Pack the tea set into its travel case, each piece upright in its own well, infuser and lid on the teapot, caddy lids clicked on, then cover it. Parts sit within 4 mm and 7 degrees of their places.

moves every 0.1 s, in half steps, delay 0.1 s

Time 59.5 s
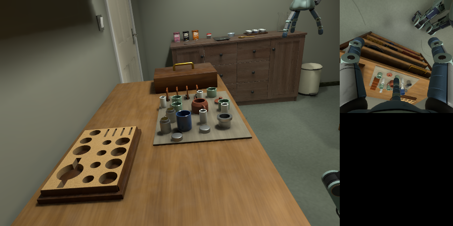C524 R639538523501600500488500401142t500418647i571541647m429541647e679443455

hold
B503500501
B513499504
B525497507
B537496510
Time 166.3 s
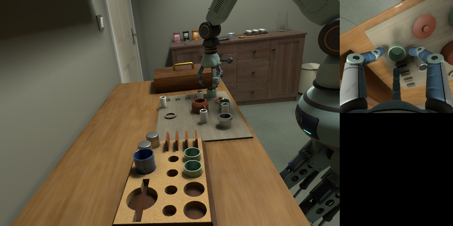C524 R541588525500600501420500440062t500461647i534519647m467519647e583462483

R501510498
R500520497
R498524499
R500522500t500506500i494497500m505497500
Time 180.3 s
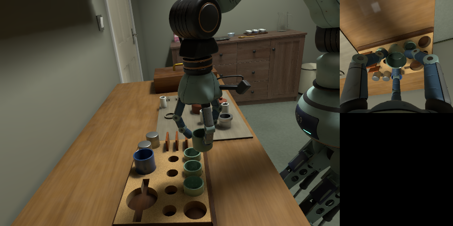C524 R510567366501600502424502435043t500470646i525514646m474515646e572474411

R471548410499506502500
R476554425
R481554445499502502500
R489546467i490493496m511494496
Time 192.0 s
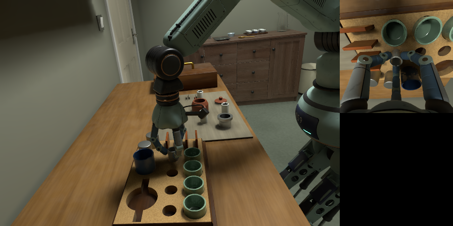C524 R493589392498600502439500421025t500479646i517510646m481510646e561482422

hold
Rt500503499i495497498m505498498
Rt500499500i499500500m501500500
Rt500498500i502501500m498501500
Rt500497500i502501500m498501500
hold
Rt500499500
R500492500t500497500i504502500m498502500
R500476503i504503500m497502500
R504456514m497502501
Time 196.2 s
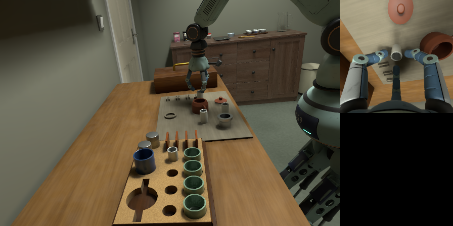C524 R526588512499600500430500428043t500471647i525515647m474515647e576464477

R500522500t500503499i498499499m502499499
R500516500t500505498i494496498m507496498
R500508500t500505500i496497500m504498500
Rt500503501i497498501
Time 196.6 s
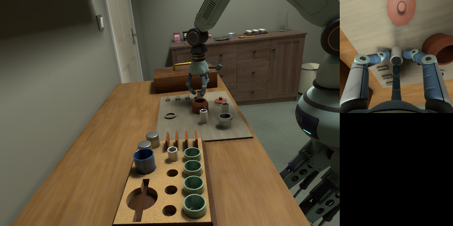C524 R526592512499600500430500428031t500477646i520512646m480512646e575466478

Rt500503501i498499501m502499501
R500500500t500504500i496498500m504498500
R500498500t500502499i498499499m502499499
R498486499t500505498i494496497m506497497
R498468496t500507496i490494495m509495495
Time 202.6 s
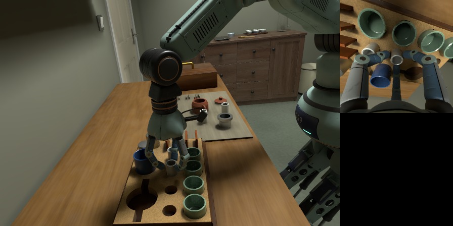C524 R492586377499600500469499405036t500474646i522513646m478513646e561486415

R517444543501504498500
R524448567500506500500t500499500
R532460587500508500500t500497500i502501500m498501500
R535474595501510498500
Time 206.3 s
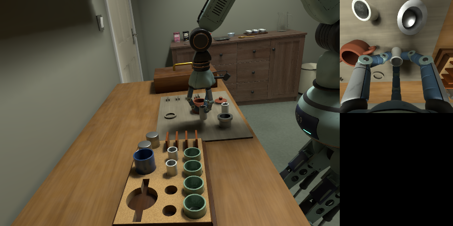C524 R522584453499600501445500417024t500480646i517510645m483510646e580456450

R471452416
R469460409499498502500m509495496
R467466405499496502500
R469472403
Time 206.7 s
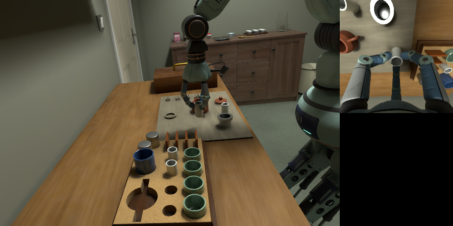C524 R516574435499600501446500416024t500480646i517510646m483510646e580456443

R469476403498498499500
R469480403498496499500
R467484402499496502500
R467488402
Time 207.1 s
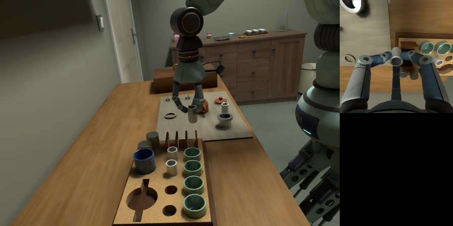C524 R508569414500600501448500414024t500480646i517510646m483510646e577460435

R467490402499498502500
R467496402497496500500
R467500399
R467506402499498502500
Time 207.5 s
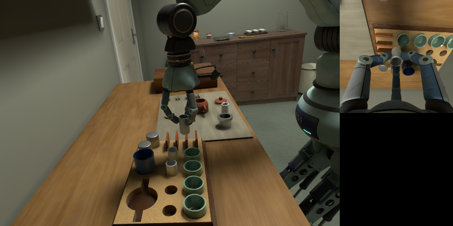C524 R501567392499600500450500414024t500480646i517510646m483510646e571469424

R467512402499496502500
R469522406
R471534410499498502500
R477544428499498502500
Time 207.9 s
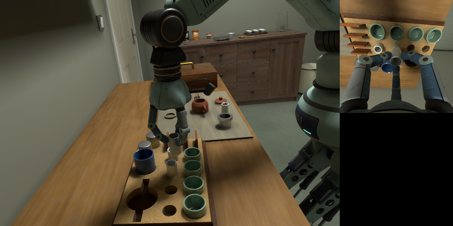C524 R494571371499600500451500413024t500480646i517510646m483510646e564484412

R484548450i492494496
R492544472
R496534489
R497518497
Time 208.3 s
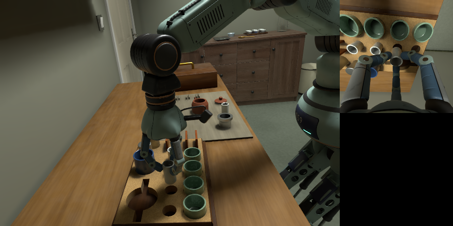C524 R491581361499600500452499412024t500480646i517510646m483510646e561494407

R500506500
hold
hold
R498502499501498498500
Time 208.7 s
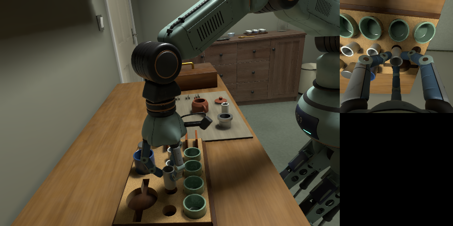C524 R491582361499600500452499412024t500480646i517510646m483510646e561494407

R498506499
R500514500503500500500
R500518500
R501522498
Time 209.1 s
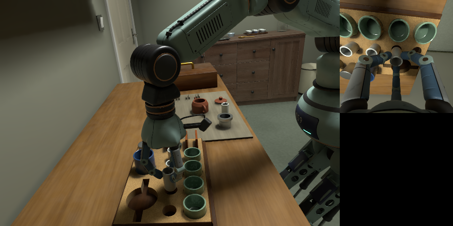C524 R491584361499600501453501412024t500480646i517510646m483510646e560497406

R500522500
R500518500
R500514500
R500508500
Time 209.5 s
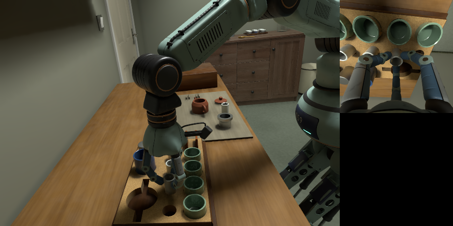C524 R491588361499600501453501412024t500480646i517510646m483510646e559499406

hold
hold
Rt500506498i494495498m507497497
Rt500502499i498498499m502499499
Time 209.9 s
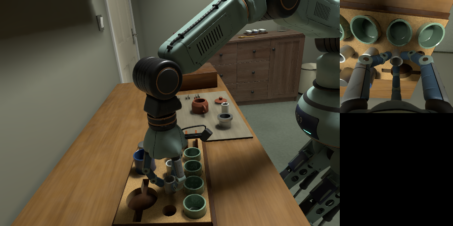C524 R491589361499600501453501412024t500480646i518510646m483510646e559499406

Rt500499500i501501500m499500500
Rt500497500i502502500m497501500
Rt500497500
Ri502501500
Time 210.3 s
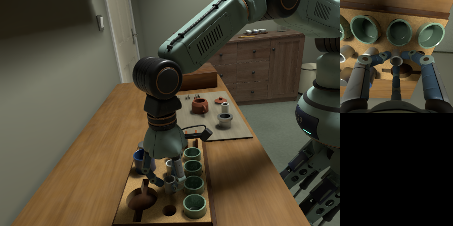C524 R491589361499600501453501412030t500477646i520511646m480511646e559499406

Rm499501500
Rt500499500m499501500
R500498500t500497500i503502500m497502500
R502486501t500497500
R505470507
R514456524t500499500
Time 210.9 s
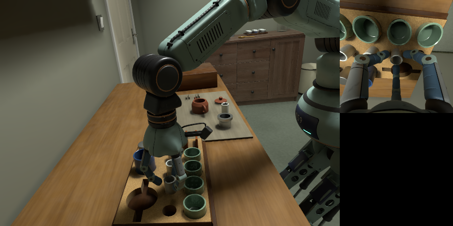C524 R491586361499600501453500412037t500473646i523513646m477513646e560496406

R522448545
R531452565497500500500
R540462580t500497500i502501500m498502500
R545472590499498502500
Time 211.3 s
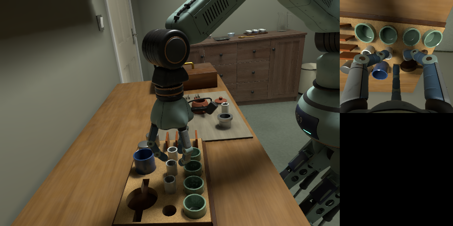C524 R498576375498600499453499412039t500472646i524514646m476513646e566478416

R545482593499498502500t500498500
R548488595
R548492595500500500500
R548496592499500502500
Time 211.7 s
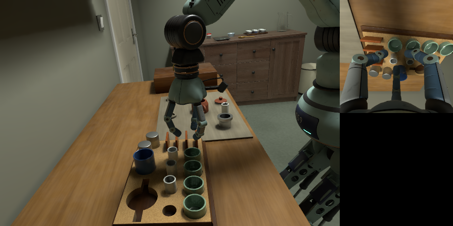C524 R508573395497600498453497412043t500470646i525514646m475515646e575463428

R548500592
R547502594499498502500
R547504594
R547506594500500500500
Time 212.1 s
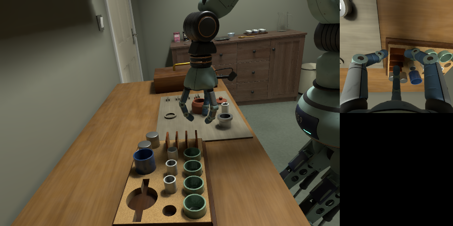C524 R519574416495600496454494411043t500470646i525514646m475515646e584454438

R547508594500500500500
R548510595499500502500
R548510592
R548512592500498500500
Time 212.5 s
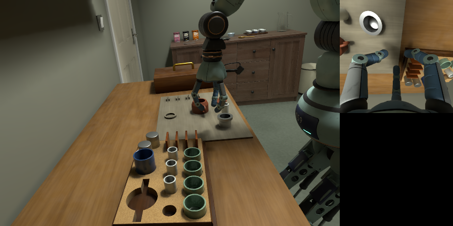C524 R529576436494600495454492411043t500470646i525514646m475515646e591449446

R547514594500498500500
R547518594499500502500
R545520593
R542520584500498500500
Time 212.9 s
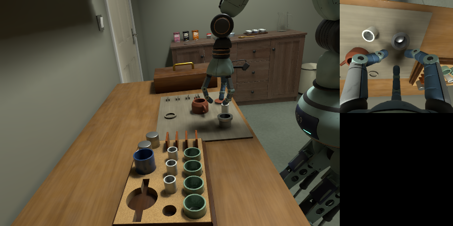C524 R540579456493599493455490411043t500470646i525514646m475515646e594447453

R537520571500498500500
R527522552
R517520533
R506510515
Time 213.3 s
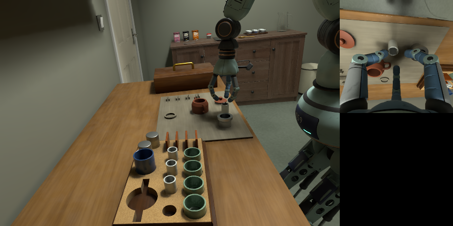C524 R546584468493599492456489411043t500470646i525514646m475515646e593448458

hold
hold
hold
R501510498
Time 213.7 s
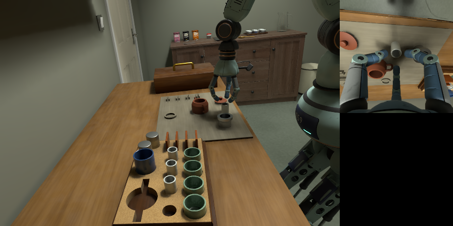C524 R546584468493599492456490411043t500470646i525514646m475515646e593448458

R503520497
R501526498
R500528500t500505500i496498500m504498500
R500526500t500511500i491495500m509494500
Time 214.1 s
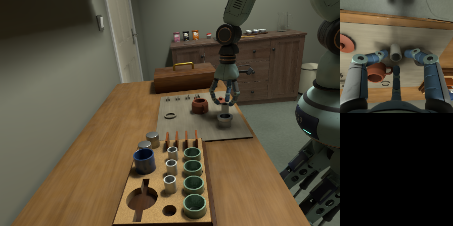C524 R546589468493599492456490411041t500471646i525514646m475514646e589451459

R500520500t500508500i493496500m507496500
R501510498t500503499i495497499m504497499
R500504500t500503500i497498500m503498500
Rt500503499i498499499m502499499
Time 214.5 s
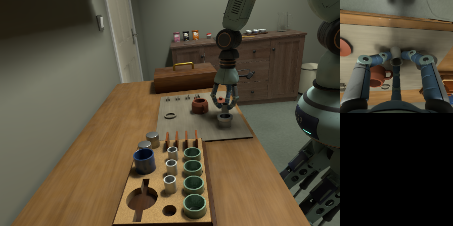C524 R546592468493599492456490411026t500479646i518510646m481510646e586452460

R500500500t500506498i494497497m507497497
R500498500t500508496i490494495m511494495
R498484499t500508497
R498468496m509494496
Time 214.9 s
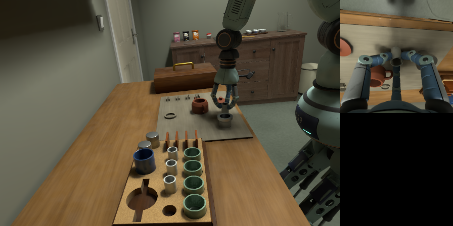C524 R546591468493599492456490411023t500481646i517510646m483510646e588452459

R493450481
R484434463
R475432443
R465440426
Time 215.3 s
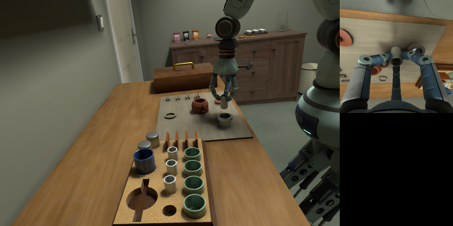C524 R543578460493599493456490411023t500480646i517510646m483510646e597446454

R460450414
R458458410
R458468407497498500500
R456474406
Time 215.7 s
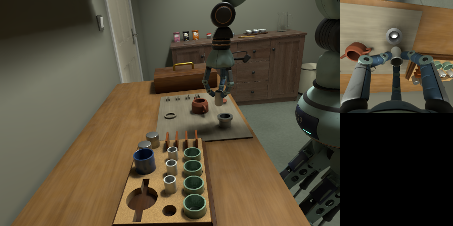C524 R534569441493600493456491411023t500480646i517510646m483510646e599445449

R457478404
R456482403
R457486404499498502500
R457490404
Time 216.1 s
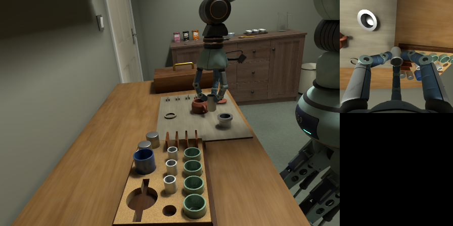C524 R524564421493600493457491410023t500480646i517510646m483510646e594448443

R456492403
R456496403
R456498403498498499500
R456502403
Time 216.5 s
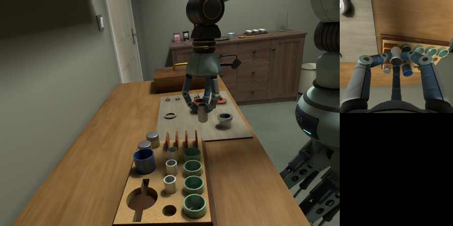C524 R515563399493600493458491410023t500480646i517510646m483510646e585454434

R457504404
R457506404
R456510403499498502500
R457516404
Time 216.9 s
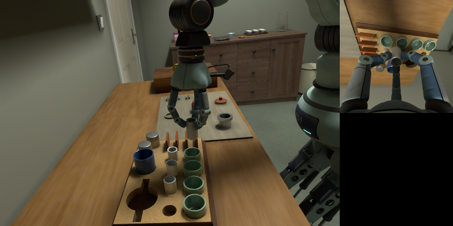C524 R505564378494600493458491410023t500480646i517510646m483510646e576465423

R457520404
R458524407
R459534411
R461542415
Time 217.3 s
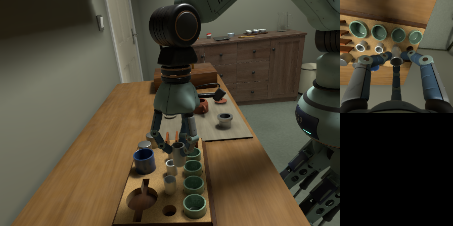C524 R496570358494600494458491409023t500480646i517510646m483510646e567482410

R468548429499498502500
R476550448
R486542470
R493532489
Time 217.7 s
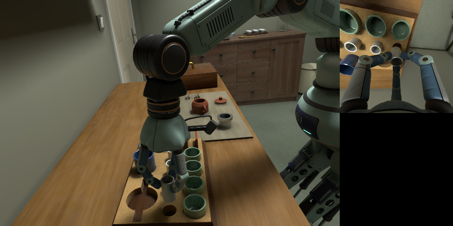C524 R490580346494600493459491409023t500480646i517510646m483510646e562499401

R497516497
hold
R500500500
hold
hold
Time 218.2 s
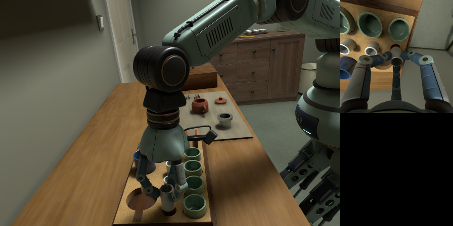C524 R490582346493600493459491409023t500480646i517510646m483510646e562500401

R498502499503500500500
R498506499505500497500
R500514497
R500520500
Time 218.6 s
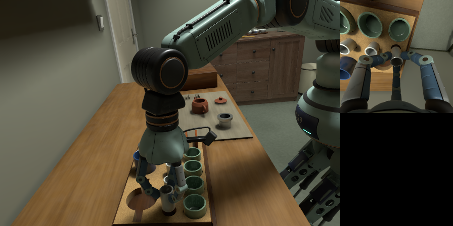C524 R490584345495600495459494409023t500480646i517510646m483510646e561504399

R500522500
R502522501
R500520500
R500514500
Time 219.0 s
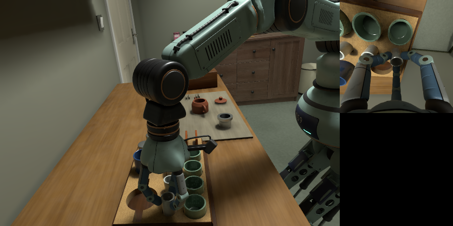C524 R490588346495600495459494409023t500480646i517510646m483510646e560506399

R500508500
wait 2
Rt500504498i496497498m504497498
Rt500499500i500499500m501500500
Rt500498500i502501500m498501500
Rt500497500i503502500m497502500
hold
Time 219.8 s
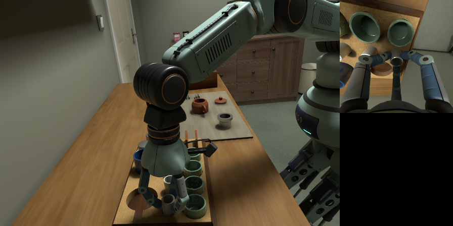C524 R490589345495600495459493409027t500479646i519510646m482511646e560506399

Rt500498500
Rt500498500
Rt500498500i501501500m499501500
R500492500t500496501i503502501m497502501
R500476503
